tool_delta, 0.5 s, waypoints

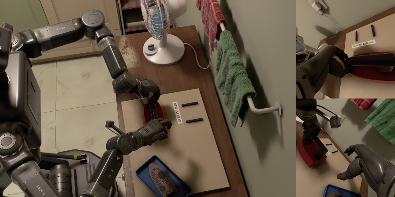R -37 1185 671, 30 92 24, 72 -38 58, 80, tips 15 -1 125, 24 94 125, 6 94 125, -10 40 66, -22 39 59. L -69 1268 886, -1 100 0, -80 0 -60, 21, tips 15 -28 124, 24 -64 125, 6 -64 124, -10 -41 61, -21 -39 56. Camera 1343, -5 82 58, 100 6 0

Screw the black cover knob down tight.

R500500501500499500500t500500500i500500500m500500500r500500500l500500500 L498500502501500621485t500494499i499504499m500502500r500499498l500499498
